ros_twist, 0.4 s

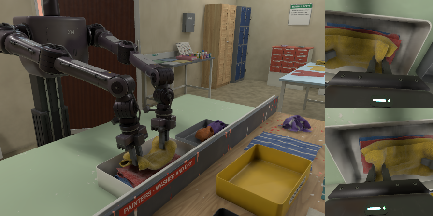R 665 -77 94, 10 12 -99, 0 99 12, 17. L 665 79 93, 11 -12 -99, 0 99 -12, 16. Base. Camera 1239 -644 562, -60 74 -31, 78 63 0

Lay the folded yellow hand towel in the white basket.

right_twist: {linear: {x: -0.001, y: 0.001, z: -0.065}, angular: {x: 0.00, y: 0.00, z: 0.00}}
right_gripper: {position: 0.011}
left_twist: {linear: {x: -0.002, y: 0.001, z: -0.064}, angular: {x: 0.00, y: 0.00, z: 0.00}}
left_gripper: {position: 0.010}
cmd_vel: {linear: {x: 0.000, y: 0.000}, angular: {z: 0.000}}
